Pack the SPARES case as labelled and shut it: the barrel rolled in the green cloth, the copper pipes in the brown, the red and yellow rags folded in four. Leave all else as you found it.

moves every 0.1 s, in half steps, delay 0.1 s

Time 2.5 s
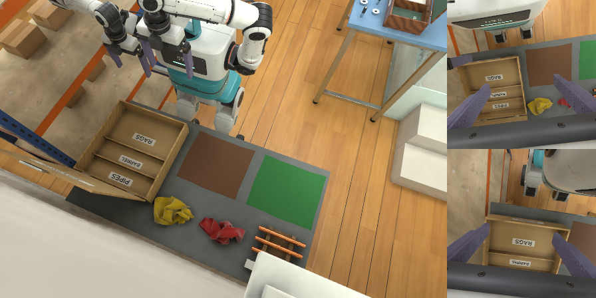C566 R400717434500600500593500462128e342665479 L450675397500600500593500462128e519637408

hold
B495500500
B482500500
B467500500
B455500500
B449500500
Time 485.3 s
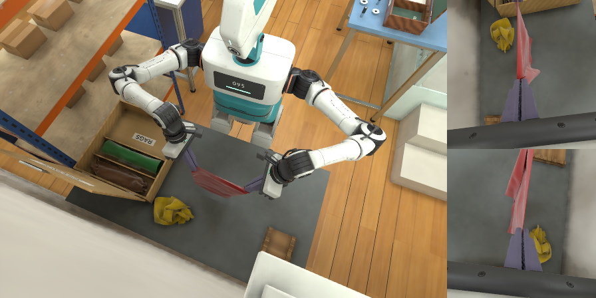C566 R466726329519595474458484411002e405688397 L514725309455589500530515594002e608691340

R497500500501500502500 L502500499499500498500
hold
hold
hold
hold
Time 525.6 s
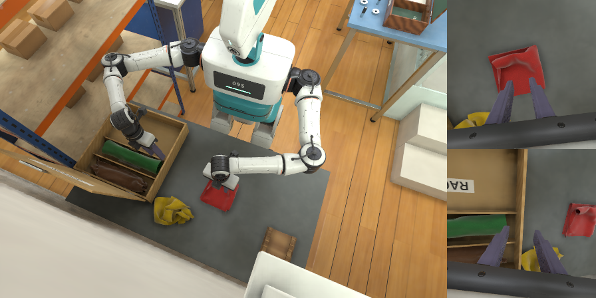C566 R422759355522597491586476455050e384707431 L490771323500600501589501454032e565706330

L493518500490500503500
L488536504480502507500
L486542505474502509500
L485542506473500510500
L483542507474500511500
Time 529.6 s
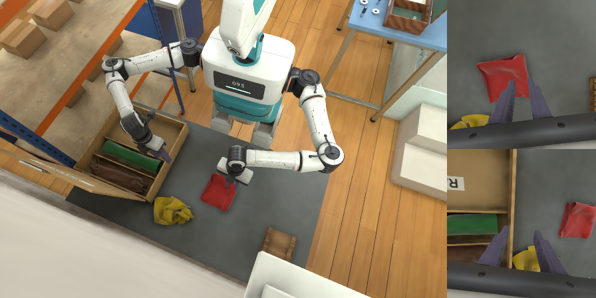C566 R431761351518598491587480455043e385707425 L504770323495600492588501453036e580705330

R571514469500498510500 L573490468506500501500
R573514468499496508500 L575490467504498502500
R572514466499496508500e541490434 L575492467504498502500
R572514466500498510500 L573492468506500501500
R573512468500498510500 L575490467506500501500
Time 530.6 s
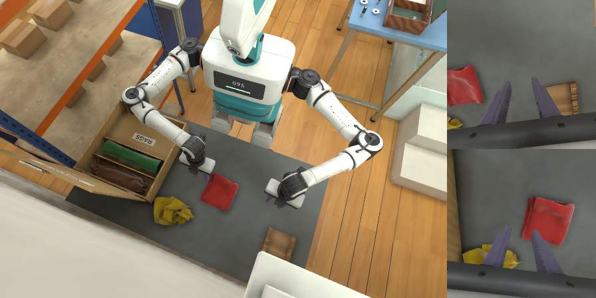C566 R471769332500600493592497460042e412705388 L544765305491600502588509454042e614706341

R572514466497498510500 L541494481
R570516467499496508500 L514498492
R562524473501498509500
R551536479501500509500
R548540481501500509500 L498500501
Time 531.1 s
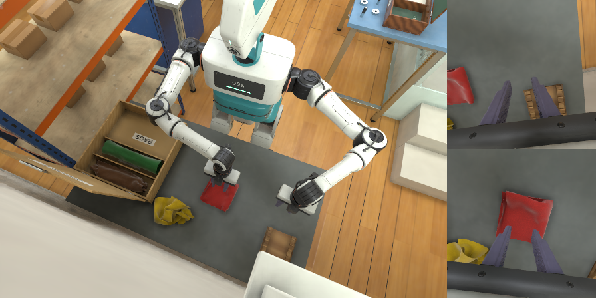C566 R489774324490599493592507462042e434705376 L552764301490599504588510455042e617706344

R546542482503500510500
R546540482503500510500
R544540483503500508500
R526534489501498504500
R509528496
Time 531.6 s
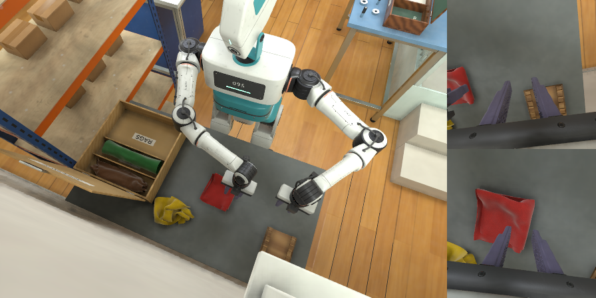C566 R501785319482598497591516462042e457710371 L552764301491599504588510455042e617706344

R499526498
R499526498
R500526500
R501524502
R500516500
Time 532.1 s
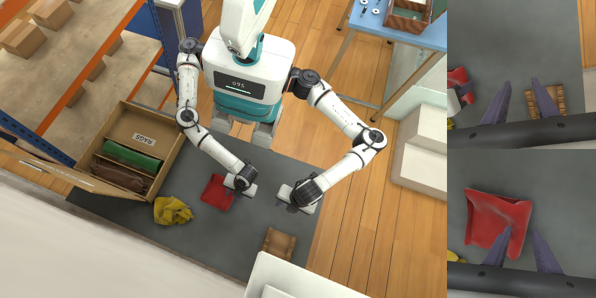C566 R501792319481598496591516463042e459714372 L552764301491599504588510455042e617706344

hold
hold
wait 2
R500502500
hold
R500502500
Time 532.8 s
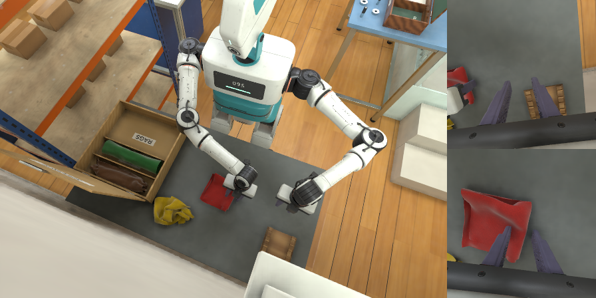C566 R501794319481598496591516463042e459716372 L552764301491599504588510455042e617706344

R497502500500500500495
R496502501
R494500502500500500490
R495500503
R494500502500500500484
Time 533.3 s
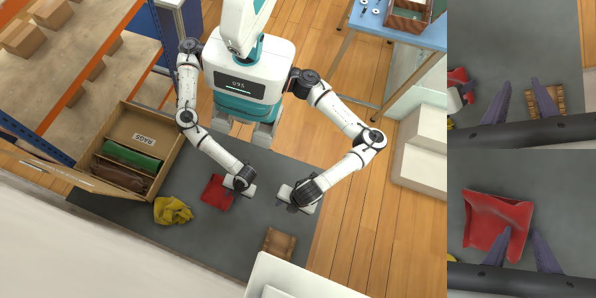C566 R500794319481598496591516463034e458716372 L552764301491599504588510455042e617706344

R494500502
R494500502500500500494
R494502502
R492502503500502500495
hold
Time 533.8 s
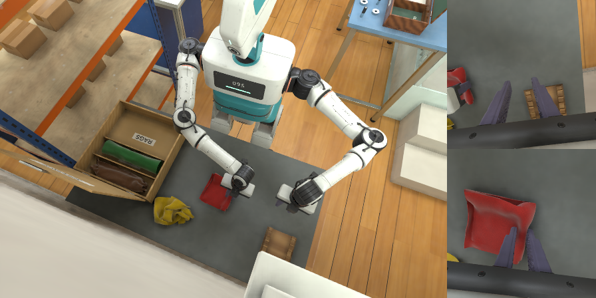C566 R499795320481598496591516462015e456716372 L552764301491599504588510455042e617706344

R495500503500500500492
R492502503500500500493
R491502501
R494502502
R497502502
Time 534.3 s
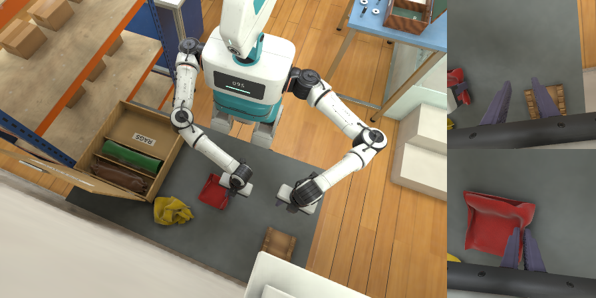C566 R497795321481598496591516462009e454716372 L552764301491599504588510455042e617706344

hold
R500502500500500500495
R500504500500500500495
R500504500500500500495
hold
hold
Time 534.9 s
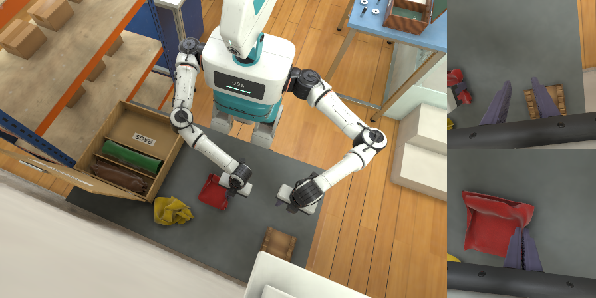C566 R497795321481598496591516462003e453716372 L552764301491599504588510455042e617706344

R498502501
R498504501
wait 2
R497496502
R494490502
R494486502502500499500
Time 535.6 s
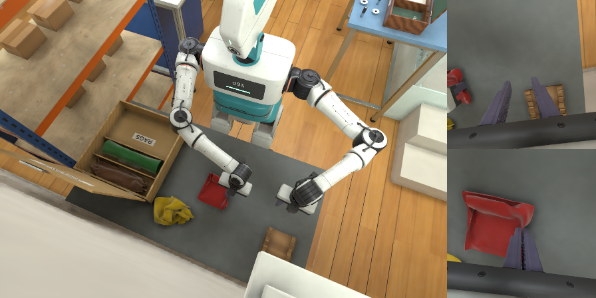C566 R496795321481598496591516462003e453716372 L552764301491599504588510455042e617706344

R495484503
R492482503
R492482503
R486476508
R479470512
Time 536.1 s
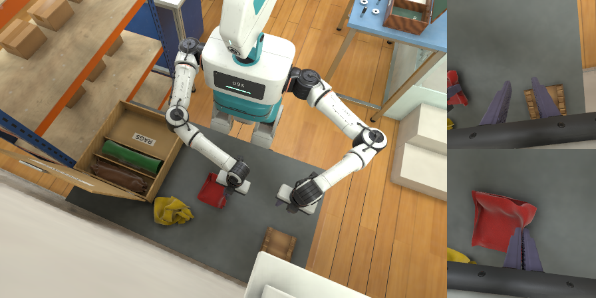C566 R494790322482598497591515462003e450713372 L552764301491599504588510455042e617706344

R478466513
R475466513
R475466513
R478466513
R478466513
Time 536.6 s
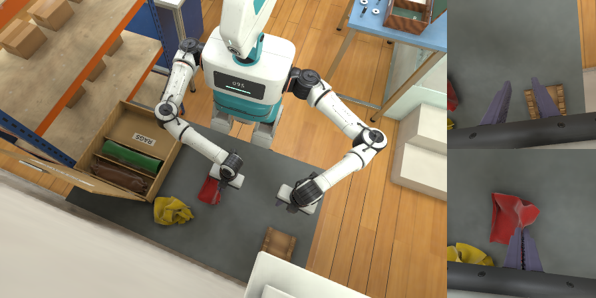C566 R488781326482598496591515462003e441708373 L552764301491599504588510455042e617706344

R475466513
R476462517
R475456520
R476454522
R476456522
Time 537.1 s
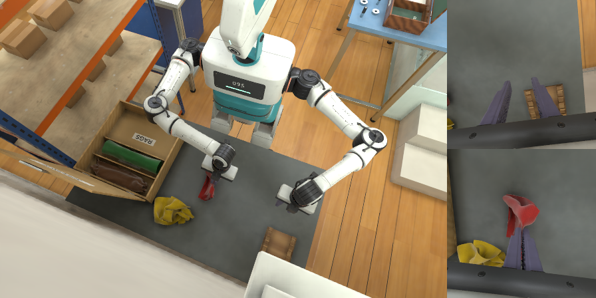C566 R481770330482598496591515462003e433702376 L552764301491599504588510455042e617706344

R478456521
R476456522
R475460527
R473464531
R473466534e469472522
